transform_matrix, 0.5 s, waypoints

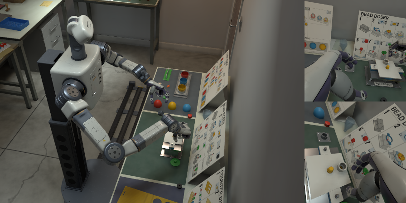R 607 -53 123, -3 4 -100, 71 70 1, 41, tips 15 19 124, 24 75 125, 6 75 125, -10 41 65, -22 40 58. L 447 165 185, 24 -66 -71, -95 -32 -2, 70, tips 15 -5 124, 24 -91 126, 6 -90 126, -10 -40 66, -21 -39 59. Base. Camera 667 -1271 1405, -14 75 -64, 98 19 2
right matrix: -0.699 0.714 -0.031 0.607 0.713 0.700 0.040 -0.053 0.050 0.006 -0.999 0.123; gripper: 0.041; thumb: 0.015 0.019 0.124; index: 0.024 0.075 0.125; middle: 0.006 0.075 0.125; ring: -0.010 0.041 0.065; little: -0.022 0.040 0.058
left matrix: 0.212 -0.948 0.238 0.447 -0.678 -0.318 -0.662 0.165 0.703 -0.021 -0.710 0.185; gripper: 0.070; thumb: 0.015 -0.005 0.124; index: 0.024 -0.091 0.126; middle: 0.006 -0.090 0.126; ring: -0.010 -0.040 0.066; little: -0.021 -0.039 0.059
base: 0.000 0.000 0.000

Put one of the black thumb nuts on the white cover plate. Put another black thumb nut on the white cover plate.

right matrix: -0.775 0.631 -0.014 0.628 0.631 0.775 0.022 -0.200 0.025 0.008 -1.000 0.094; gripper: 0.042; thumb: 0.015 0.018 0.124; ring: -0.010 0.040 0.066; little: -0.021 0.039 0.059
left matrix: 0.181 -0.975 0.128 0.444 -0.882 -0.219 -0.418 0.097 0.435 -0.037 -0.900 0.133; gripper: 0.044; thumb: 0.015 -0.018 0.125; index: 0.024 -0.076 0.126; middle: 0.006 -0.074 0.126; ring: -0.010 -0.040 0.067
